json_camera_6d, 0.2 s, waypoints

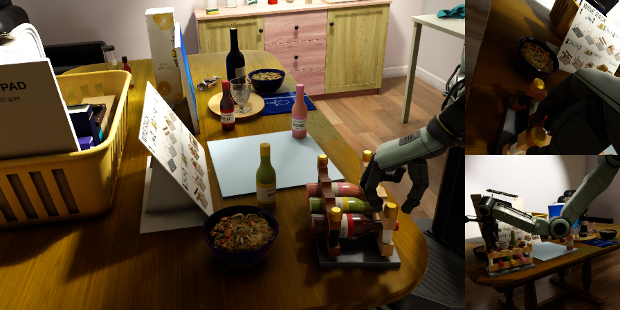R 323 98 851, 6 88 47, -93 -12 35, 34, tips 19 30 149, 31 83 150, 9 83 150, -13 49 79. Base. Camera 666, -6 -88 -47
{"arm": {"position": [0.323, 0.098, 0.851], "rotation": [-0.369, 0.457, -0.809, -0.927, -0.124, 0.353], "gripper": 0.034, "thumb": [0.019, 0.030, 0.149], "index": [0.031, 0.083, 0.150], "middle": [0.009, 0.083, 0.150], "ring": [-0.013, 0.049, 0.079]}, "base": [0.000, 0.000, 0.000]}

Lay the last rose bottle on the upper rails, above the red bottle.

{"arm": {"position": [0.320, 0.076, 0.860], "rotation": [-0.379, 0.428, -0.820, -0.924, -0.123, 0.363], "gripper": 0.041, "thumb": [0.020, 0.025, 0.149], "index": [0.031, 0.088, 0.150], "middle": [0.009, 0.088, 0.150], "ring": [-0.013, 0.049, 0.079]}, "base": [0.000, 0.000, 0.000]}
